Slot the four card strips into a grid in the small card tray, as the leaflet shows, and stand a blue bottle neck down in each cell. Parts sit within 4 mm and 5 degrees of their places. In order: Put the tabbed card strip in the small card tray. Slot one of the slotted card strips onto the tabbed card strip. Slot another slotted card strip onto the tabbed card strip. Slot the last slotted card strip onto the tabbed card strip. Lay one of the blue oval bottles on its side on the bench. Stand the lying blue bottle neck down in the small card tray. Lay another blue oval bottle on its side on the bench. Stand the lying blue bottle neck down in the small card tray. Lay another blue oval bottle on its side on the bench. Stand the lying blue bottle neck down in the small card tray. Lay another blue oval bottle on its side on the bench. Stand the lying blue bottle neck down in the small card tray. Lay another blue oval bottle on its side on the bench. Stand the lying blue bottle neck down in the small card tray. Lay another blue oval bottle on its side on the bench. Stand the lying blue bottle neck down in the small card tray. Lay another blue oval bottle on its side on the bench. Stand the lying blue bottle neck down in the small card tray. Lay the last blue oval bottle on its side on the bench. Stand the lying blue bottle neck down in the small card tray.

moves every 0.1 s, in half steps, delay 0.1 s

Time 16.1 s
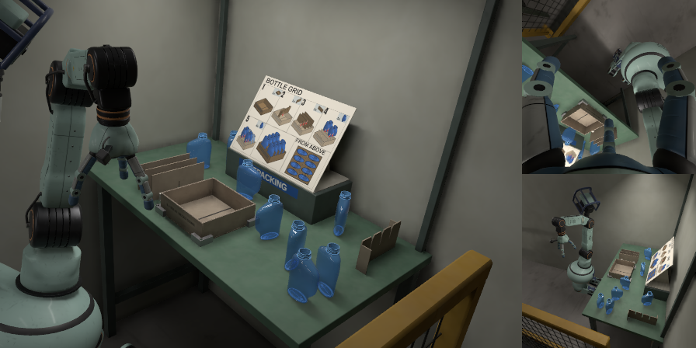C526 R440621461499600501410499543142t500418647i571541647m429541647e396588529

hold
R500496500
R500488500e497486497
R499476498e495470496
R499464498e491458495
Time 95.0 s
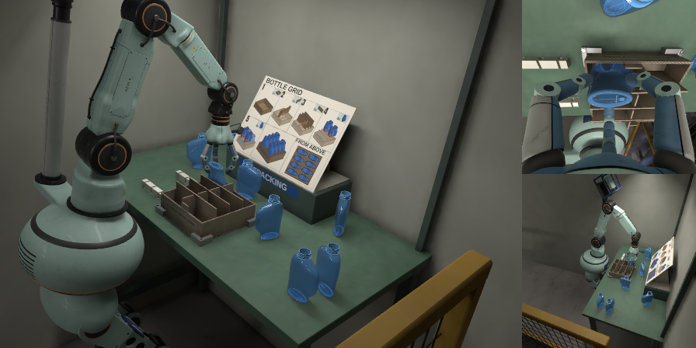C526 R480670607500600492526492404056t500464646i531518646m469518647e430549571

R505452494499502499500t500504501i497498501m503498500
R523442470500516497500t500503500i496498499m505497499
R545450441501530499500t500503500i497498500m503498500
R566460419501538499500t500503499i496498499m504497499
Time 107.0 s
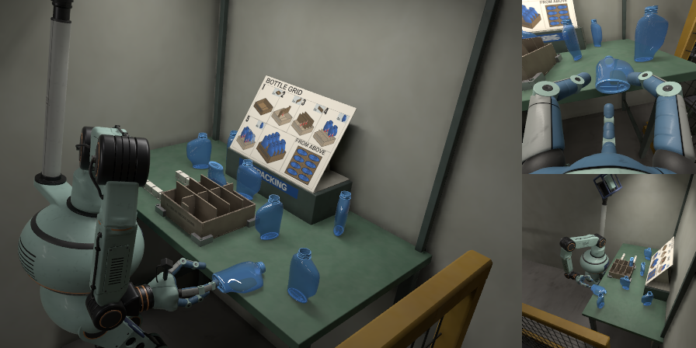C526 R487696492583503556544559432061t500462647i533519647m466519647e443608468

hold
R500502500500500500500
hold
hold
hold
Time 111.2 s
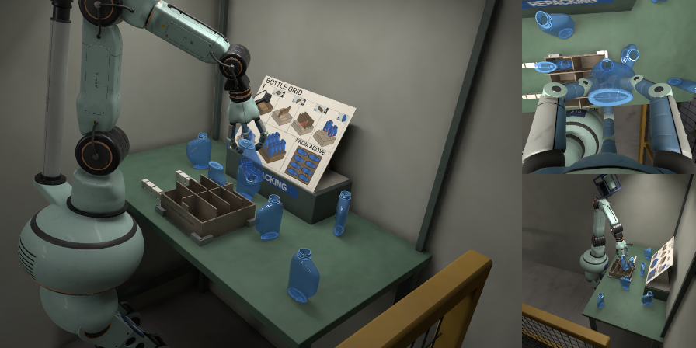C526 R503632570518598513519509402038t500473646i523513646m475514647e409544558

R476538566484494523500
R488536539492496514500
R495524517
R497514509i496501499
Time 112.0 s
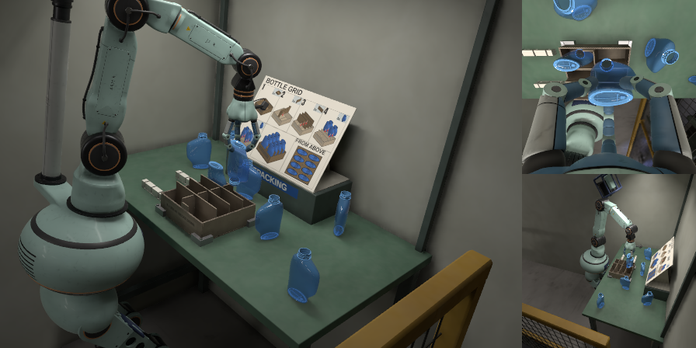C526 R497641586500600500523500403038t500473646i523514646m475514647e421545560

hold
R504518507491498497500
R506538514484494496500
R505552513487496496500
R503558506496498499500
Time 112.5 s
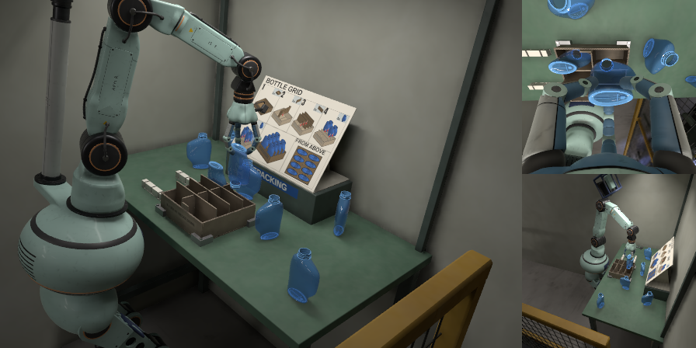C526 R498645587501600494525494403038t500473646i523514646m475514647e424546562

R500560500
R499560499500500500500
R500560500
R500560500
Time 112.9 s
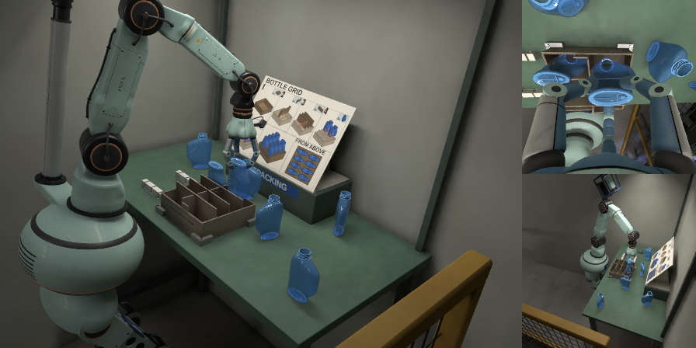C526 R498657588501600492526492404038t500473646i523514646m475514647e430548565

R500552500
R500542500
R500524500
hold
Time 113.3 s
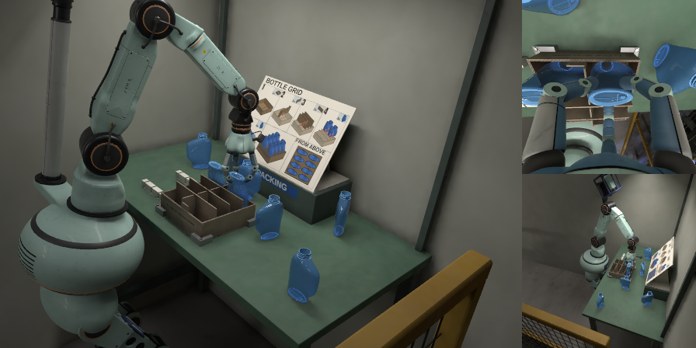C526 R498669588501600492526492404038t500473646i523514646m475514647e436550567

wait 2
Rt500503499i497501500m508494497
Rt500501500i499500500m503498499
Rt500499500i501501500m499501500
Rt500497500i503502500m497502500
Rt500495500i505503500m496502500
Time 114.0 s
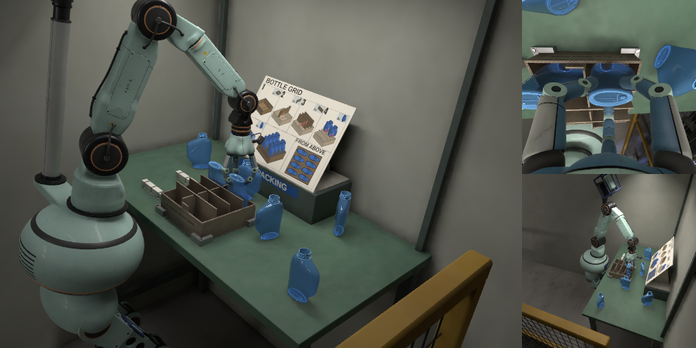C526 R498670588502600492526492404040t500473646i523514646m474514647e436550568

Rt500492500i507504500m494503499
Rm496502500
hold
hold
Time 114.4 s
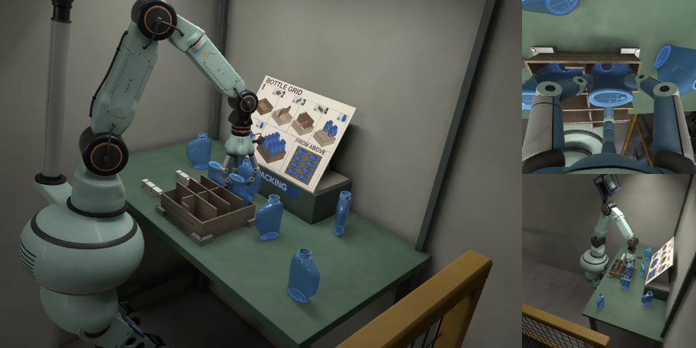C526 R498670588502600492526492404054t500465646i529517646m469517646e436550568

Rt500500501i501500501
hold
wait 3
R500476500
R497448500500498500500t500504500i496498500m504498500
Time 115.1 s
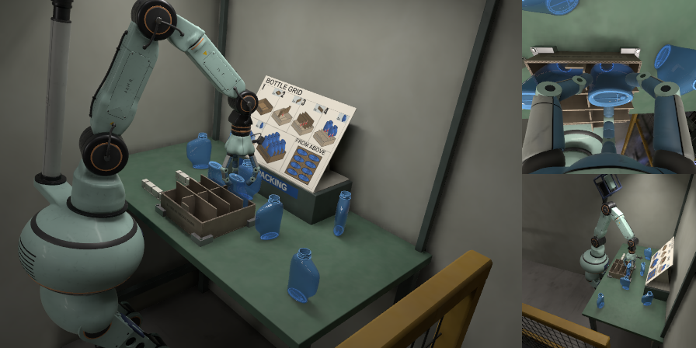C526 R498669588502600492526492404056t500464647i531518647m468518647e436550568

R482424508499486499500t500504499i495497499m505498499
R468414522497474497500t500503500i497498500m503499500
R456416552497468497500t500504499i496498499m504498499
R453428579497464497500t500500501i501500500m500500501
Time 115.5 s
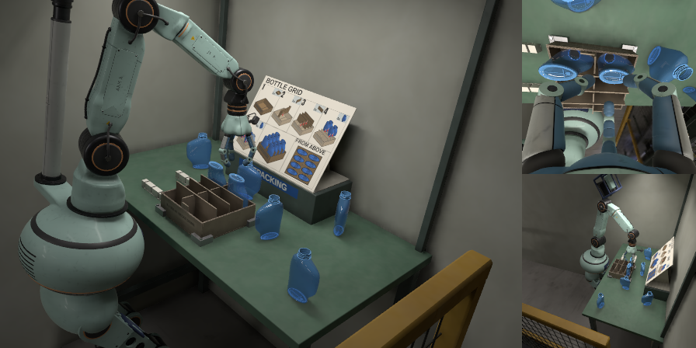C526 R494653591505599491538490408048t500468647i527516646m472516646e426546563

R458446600497466497500t500499500i501500500
R464462611497470497500m499501500
R470476623497472497500
R475486625497474500500
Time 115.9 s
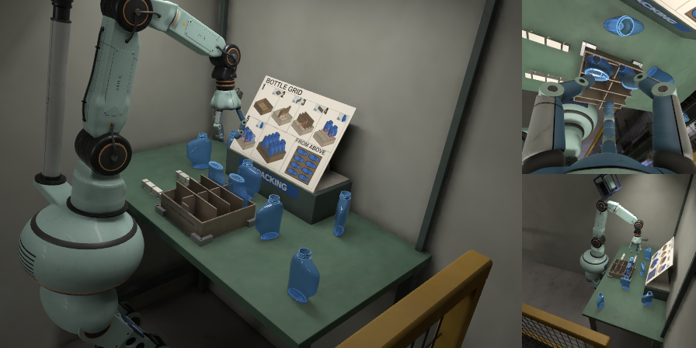C526 R485642613510599490559486420048t500468647i528516646m472516647e420545562

R481496625497476500500
R485502626499478499500
R491508629499478499500
R494516629499478499500
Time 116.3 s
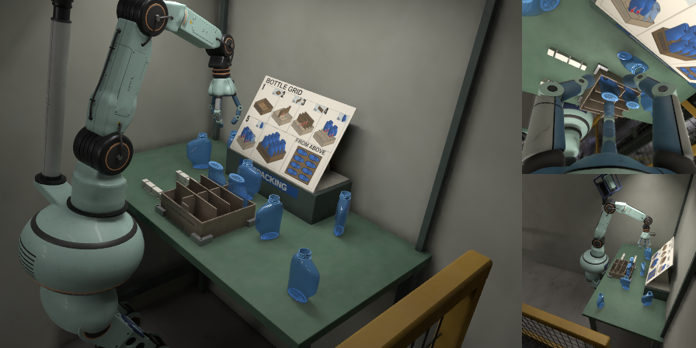C526 R481640640513598489572483432048t500468647i528516646m472516646e427549575

R499524626497478497500
R504528624497478497500
R508536623499478499500
R513546620499482499500
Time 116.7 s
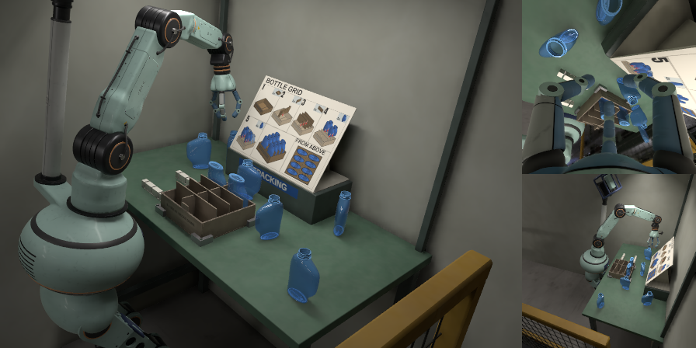C526 R481645667516598488581480445048t500468647i528516646m472516646e434560595

R520554604500488497500
R522558587
R519552556
R515544531
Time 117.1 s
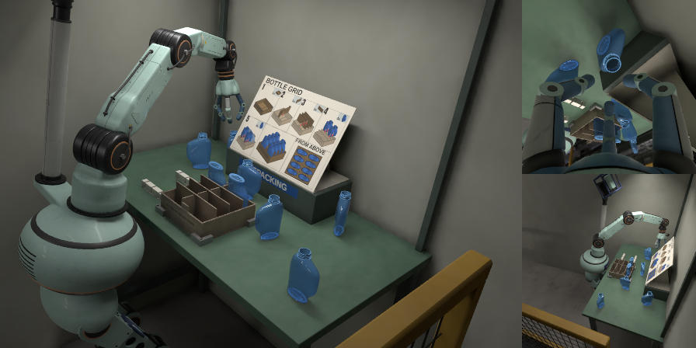C526 R485656687518598488585479452048t500468647i528516646m472516646e439578614

R509528514
R504514507
hold
hold
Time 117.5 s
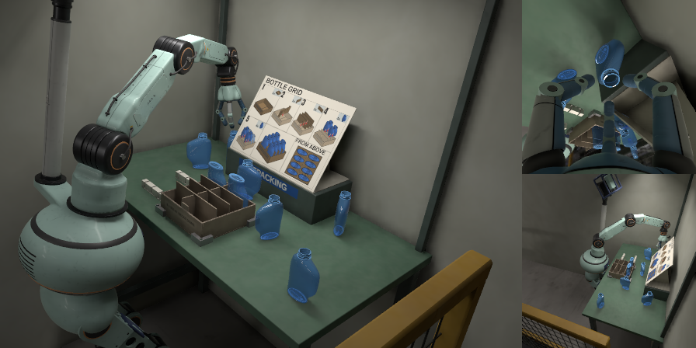C526 R487660690518598489585479452048t500468647i528516646m472516646e441584618

R501502499
hold
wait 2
R504518498
R510536495499498501500
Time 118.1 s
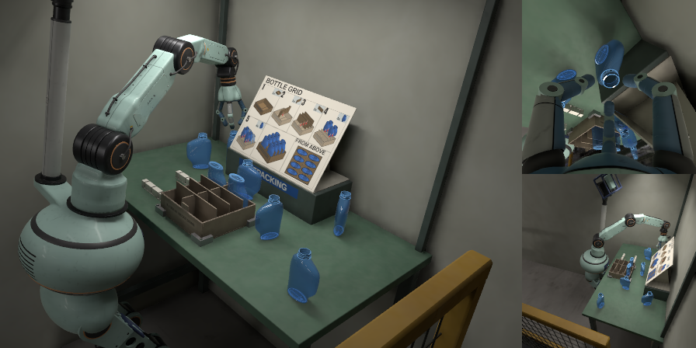C526 R487661690518598489585479452048t500468647i528516646m472516646e441584618

R511544497
R508538497t500505500i496498500m504498500
R506526497
R503514497t500505500i496498500m504498500
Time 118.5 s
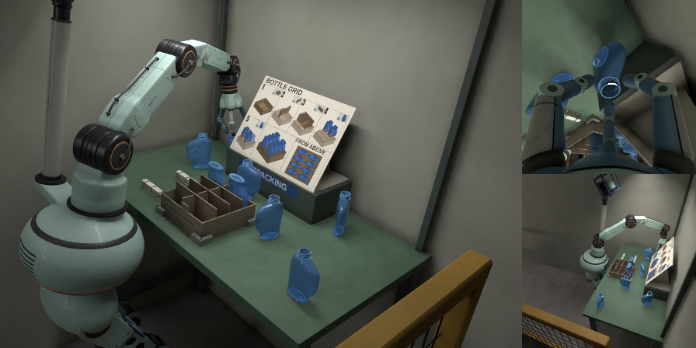C526 R489669689518598489585479453047t500469647i527515646m473516646e442586619

Rt500505500i496498500m504497500
Rt500505500i496498500
Rt500505500i496498500m503498500
Rt500505500i496498500m504498500
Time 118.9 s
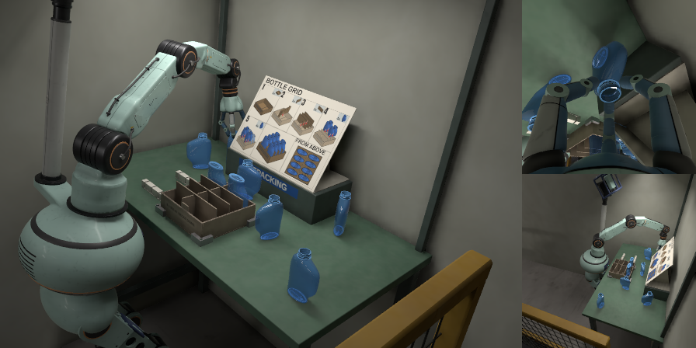C526 R489671689518598489585479453034t500476647i522513646m478513646e443587619

Rt500505500i496498500m504498500
Rt500499500i501500500m501499500
Rt500503498i496497498m503498498
Rt500507497i491494496m508495496
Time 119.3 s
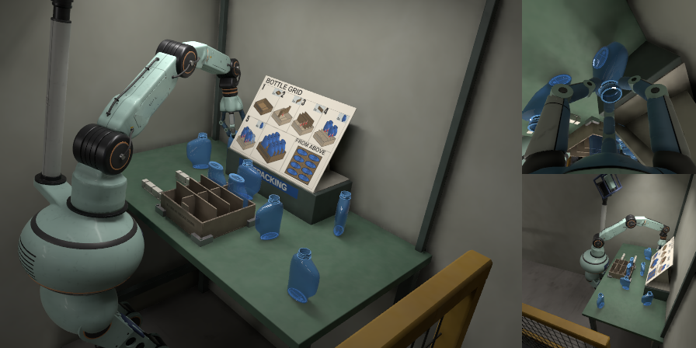C526 R489670689518598489585479453031t500478647i521512647m480512647e443587619

R500498500i491495496m507496497
R500478500
R499454501
R492428503i493495497
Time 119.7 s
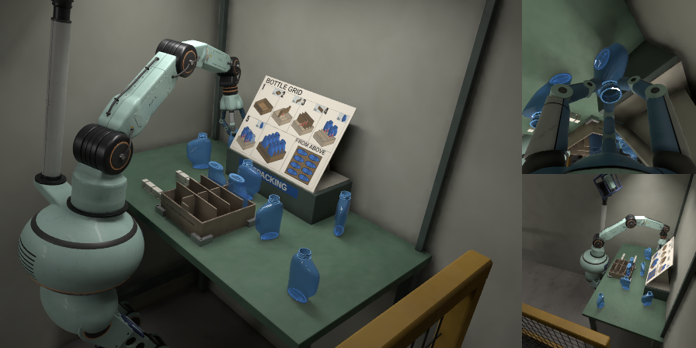C526 R489667689518598489585479453028t500479646i519512646m481511646e443586619

R480418506500496500500
R447438518499490501500
R410468531497484503500
R392500538497482503500
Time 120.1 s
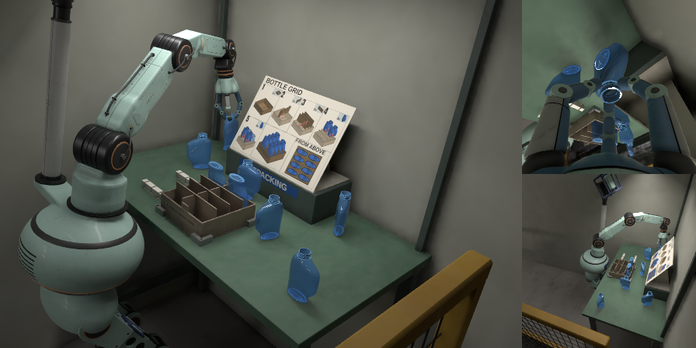C526 R481653692518598490588479457028t500479647i519511646m481511646e439582618

R391520537499480501500
R405534531501482499500
R419538525501486499500
R445538517501492499500
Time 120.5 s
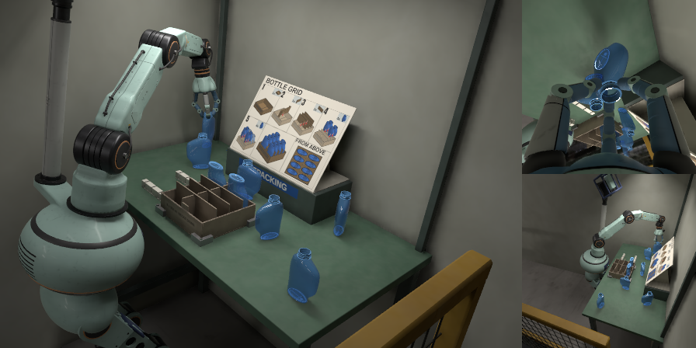C526 R459658699520598492593479470028t500479647i519511646m481511646e429581621

R473534508503496500500
R492522503
R496510502
R497504500
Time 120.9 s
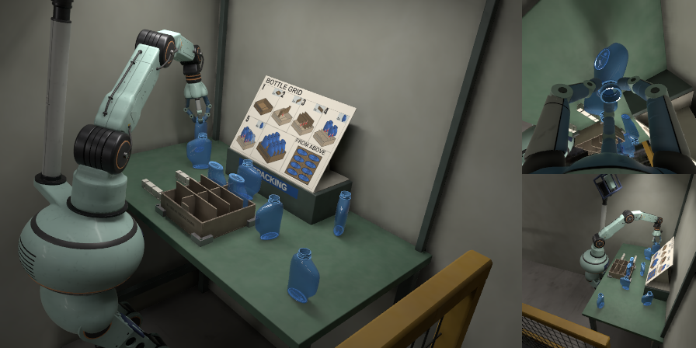C526 R454664701520598493594479472028t500479647i519511646m481511646e426581622

hold
R500500500
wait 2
R500512500499500501500
R499524501499498504500
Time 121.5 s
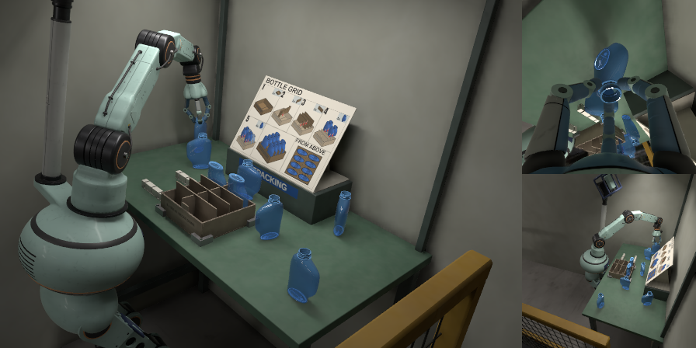C526 R453664701520598493594479472028t500479647i519511646m481511646e426581622

R500528503
R501524501500500503500
R500516500
hold
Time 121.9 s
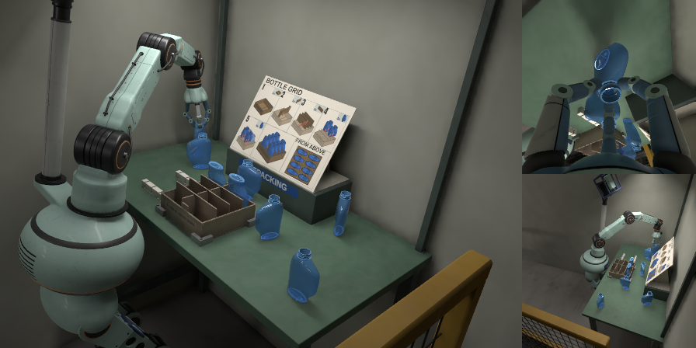C526 R453670701518598493594481473028t500479647i519511646m481511646e427584624

hold
hold
Rt500503499i496497499m504498499
Rt500499500i499500500m501500500
Rt500498500i502501500m498501500
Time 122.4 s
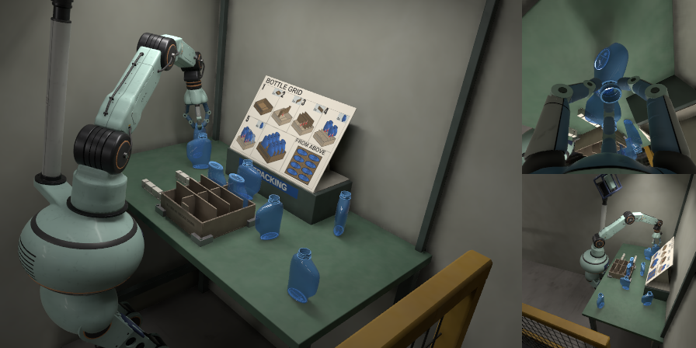C526 R453670701517598493594481473028t500479647i519512646m480511646e427584624

Rt500496500i503502500m496502500
Rt500490500i508505500m491505500
Ri507504500m493504500
Rm496502500
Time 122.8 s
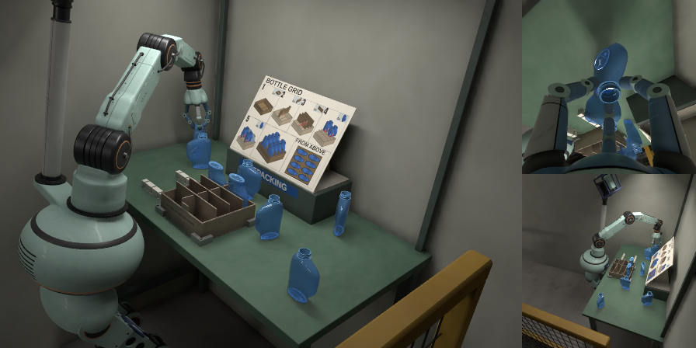C526 R453670701517598493594481473038t500474647i523514647m476514646e427584624

hold
hold
hold
R497474500
R496450502500504503500i500499500
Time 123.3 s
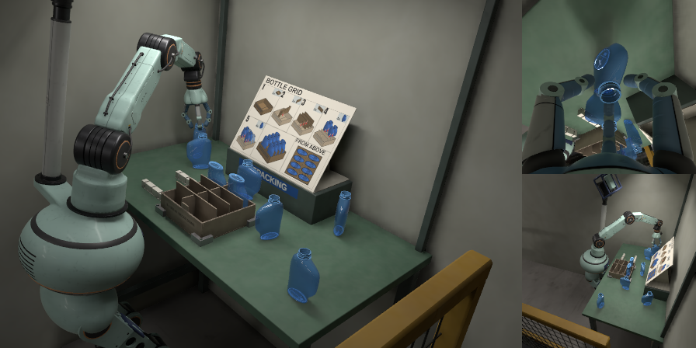C526 R453670701517598493594481473049t500468647i528517647m472516646e427584624

R503448494503526514500
R512464484505550524500
R519478482505564532500
R522490485504568537500
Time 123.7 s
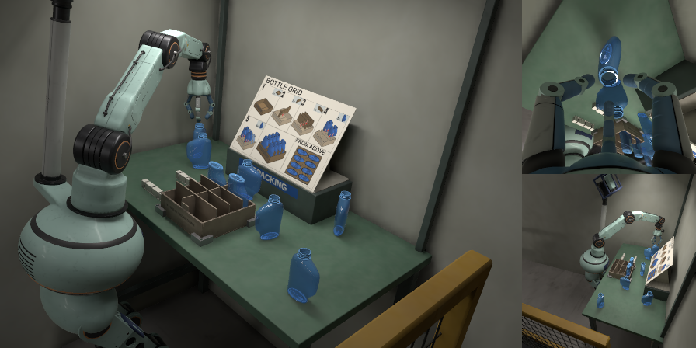C526 R454660699504600493586493450048t500468647i528516647m472516646e429582621

R522494491504570540500
R522494494504570540500
R521494498501564537500
R520500502501556534500
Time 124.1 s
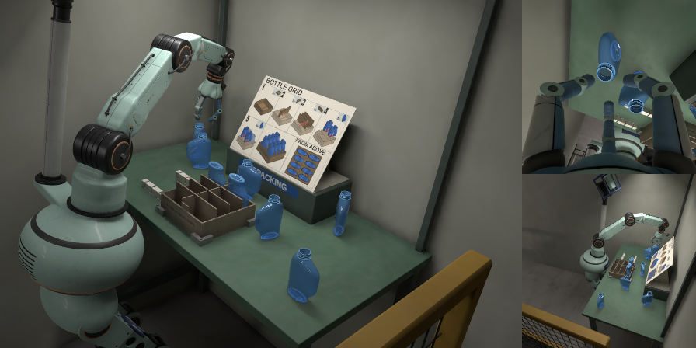C526 R457659698474596502548515414048t500468647i528516647m472516646e439583618

R510514507501542525500
R500522506502524516500
R497520503500512508500
R499510501500506503500
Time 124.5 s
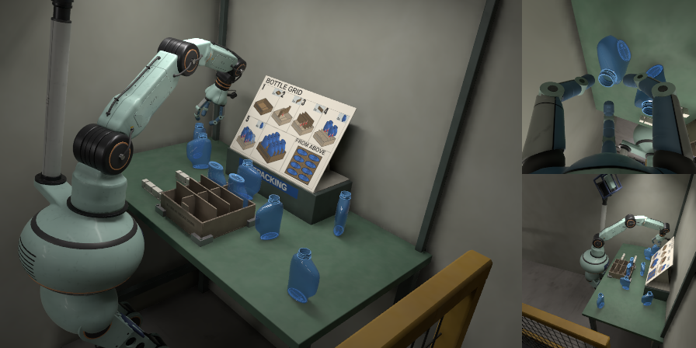C526 R458661699460591511521520404048t500468647i528516647m472516646e445584617

R500504500
hold
hold
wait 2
R493518502500502500500
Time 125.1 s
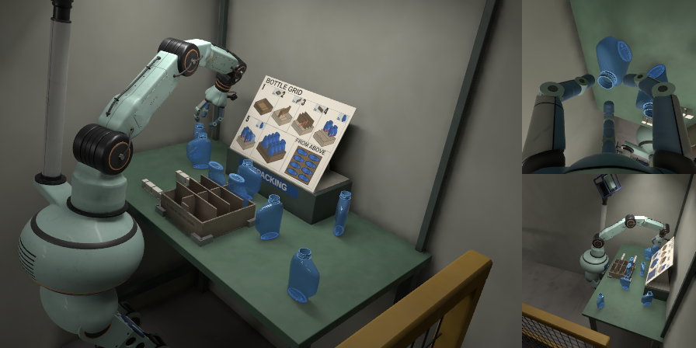C526 R458662699460591512519521404048t500468647i528516647m472516646e445585617

R486534503
R483538506500502500500
R485534505t500506500i495498500m504498500
R489524503
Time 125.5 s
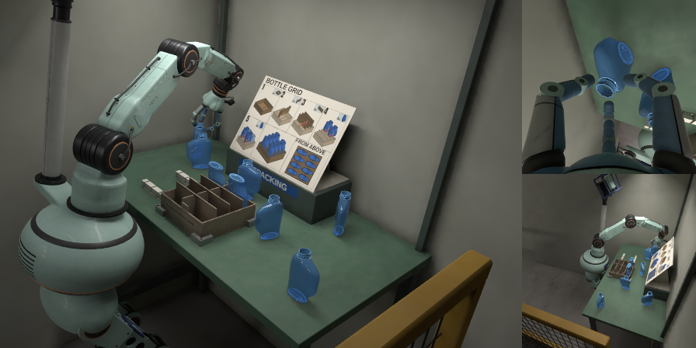C526 R456669700460591512517520404048t500468647i528516647m472516646e444585618

R494512503t500506500i495498500m504498500
Rt500506500i495497500m504498500
Rt500506500i496497500m504498500
R500500500t500506500i495497500m504498500
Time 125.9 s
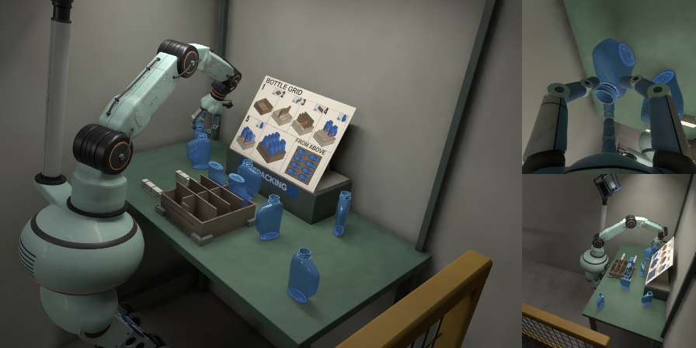C526 R455671701460591512517521404034t500476647i522513647m477513646e444586619

Rt500501500i499499500m501500500
Rt500504498i495497498m505497498
Rt500507496i491495495m509494496
Rt500507497i492496496m508495497
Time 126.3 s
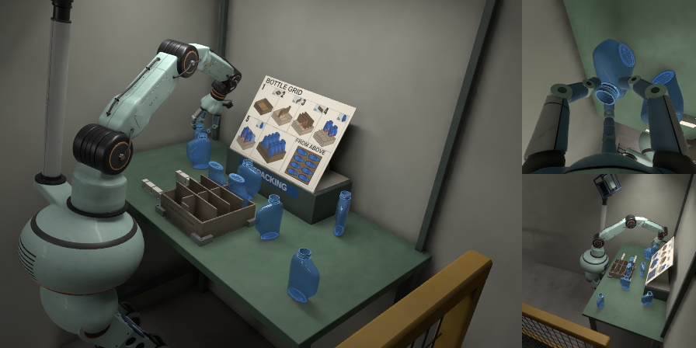C526 R455671700460591512517521404031t500478647i520512647m478513647e444586619

hold
R500496500m508496497
R503474500501496501500
R510448501504486501500m509494497
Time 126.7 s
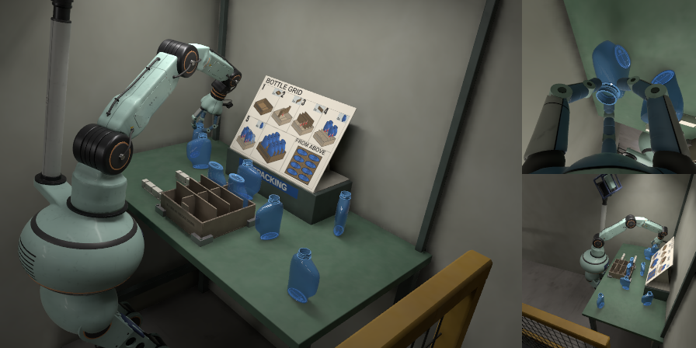C526 R455671700460591512518521404029t500479646i518511645m479513646e444586618

R527420495510464498500m508494496
R542408485517442497500
R554406469524426498500t500507497i493497497m509493495
R561412450525416499500i492497497m510492495
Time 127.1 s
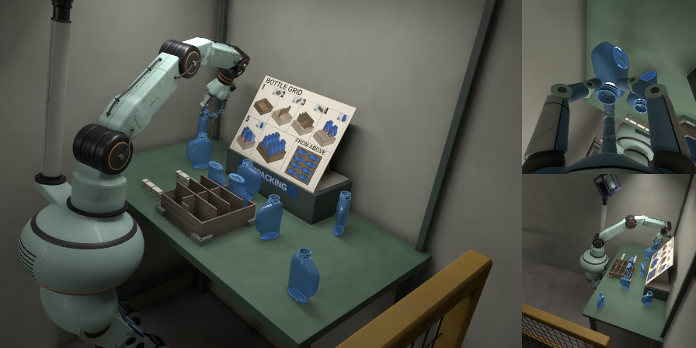C526 R461653698458590508547529417028t500479646i518510645m479513646e446586618

R563422430526416502500t500508497
R567432412526418505500
R567442401524426506500
R565450391524430506500
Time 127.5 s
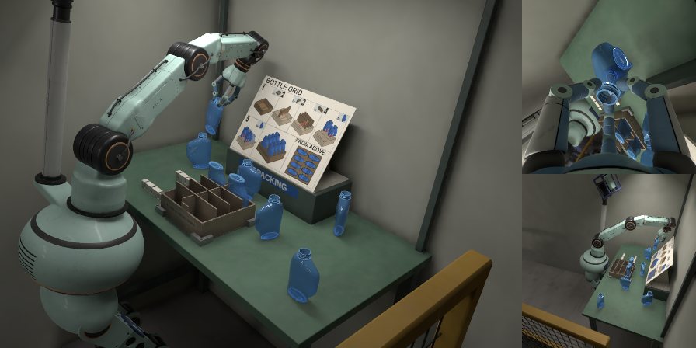C526 R475637682454589499583543465028t500479646i518510645m479512646e452586613

R560462387521436506500
R558470384520440508500
R556478380520442508500
R553486377519444509500
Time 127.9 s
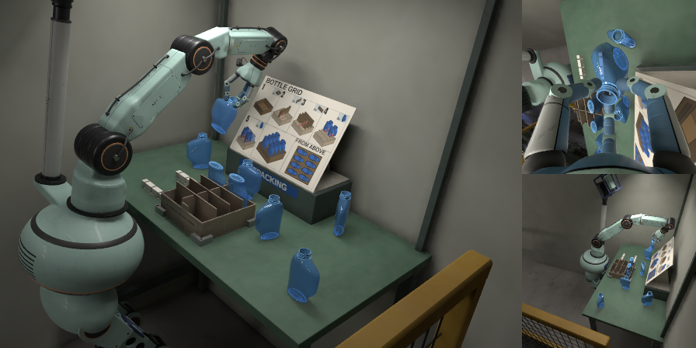C526 R488628658451587493586549514028t500479646i518511645m479512646e457579602

R550492374519446509500
R547498374520448511500m509491495
R544504371519450512500
R542510371519452512500
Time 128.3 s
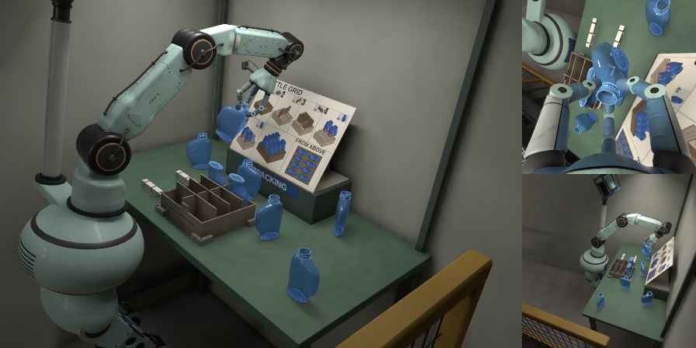C526 R499627631448585487569550553028t500479646i518511645m479512646e460571590

R540516373519452512500
R536522372519452512500
R533528372519452512500
R530532372520452514500
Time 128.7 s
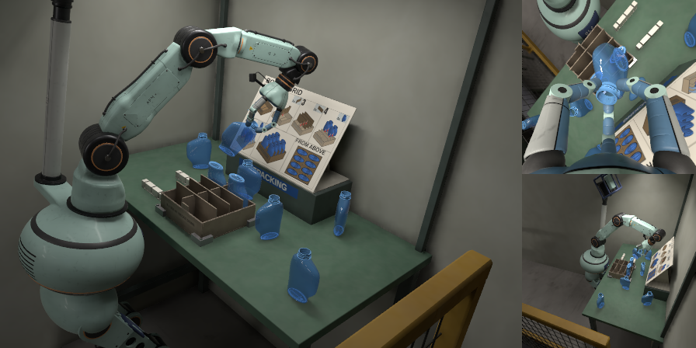C526 R507630603446582482541545580028t500479646i517511645m479511646e462568580

R530538372522452515500i494497498
R526544373520452516500
R521550376522450518500
R518556376523450519500
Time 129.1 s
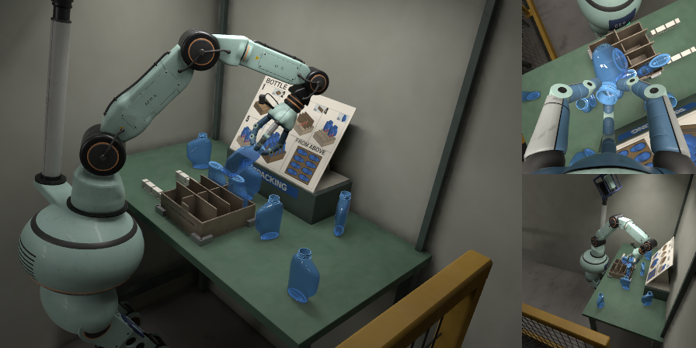C526 R512638576443579476505532595028t500479646i517511646m479511646e465568571

R516562381523450519500
R512568382525448521500
R505576387526446525500
R501584391529444527500
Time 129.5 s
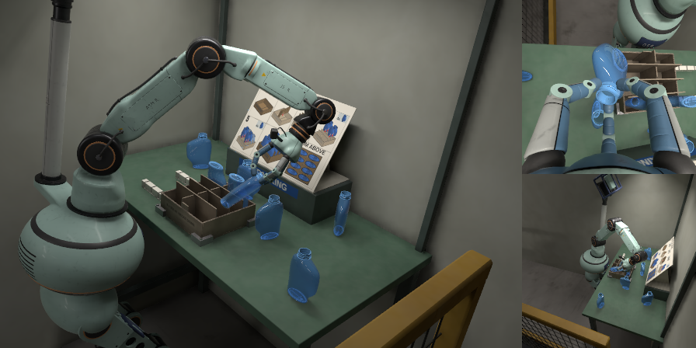C526 R515651550441575470467511594028t500479646i517511646m479511646e471571564

R497592398532442530500
R492596407533442532500
R483606416533444532500
R481608430528452529500t499509496i495497498m511492495
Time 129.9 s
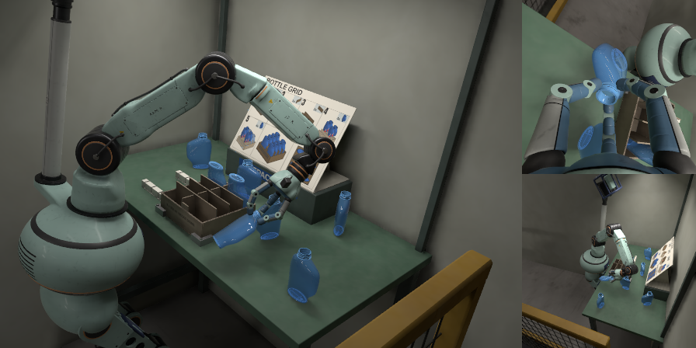C526 R514671529438569463433477571028t500479646i517511646m479511646e479579557

R482602452520466522500
R485586475512480511500
R493566493504490504500
R503550503503496500500
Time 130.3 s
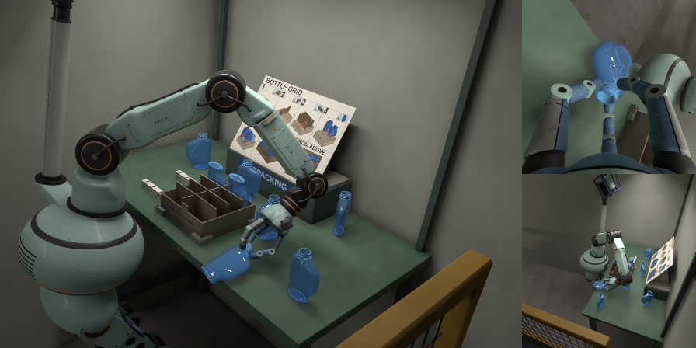C526 R510691520436565459425459551030t500479646i519511646m478512646e487589553

R504528504t499508496m511493495
R500512500t499508496i489494496
Rt499508497i486494496m513494495
hold
